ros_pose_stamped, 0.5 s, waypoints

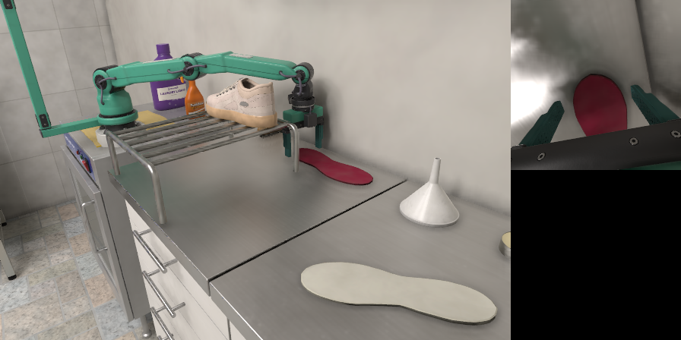R 578 364 22, 2 1 -100, 12 99 1, 100. Camera 1320 -330 426, -75 52 -42, 59 81 -5
pose: {position: {x: 0.5775, y: 0.3644, z: 0.0221}, orientation: {x: 0.060, y: 0.998, z: 0.005, w: 0.007}}
gripper: {position: 0.1004}

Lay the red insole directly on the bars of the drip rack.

pose: {position: {x: 0.5785, y: 0.3645, z: 0.0127}, orientation: {x: 0.061, y: 0.998, z: 0.006, w: 0.008}}
gripper: {position: 0.0944}
